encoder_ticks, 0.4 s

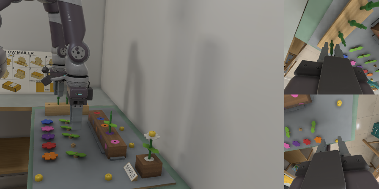R joints 9 27 30 111 -1 12 -9, 372 -240 183, 0 0 -100, 0 -100 0, 40. L joints 30 40 31 100 0 9 0, 358 357 118, 0 0 -100, 49 -87 0, 24. Torso joints 861. Base. Camera 268 -1025 491, 36 90 -25, 93 -35 10
2154,2350,2392,3310,2040,2190,1950,40,2384,2507,2397,3185,2050,2151,2043,24,861,0,0,2048

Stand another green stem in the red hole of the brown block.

2154,2350,2391,3309,2039,2190,1951,40,2383,2507,2397,3185,2050,2152,2044,0,861,0,0,2048
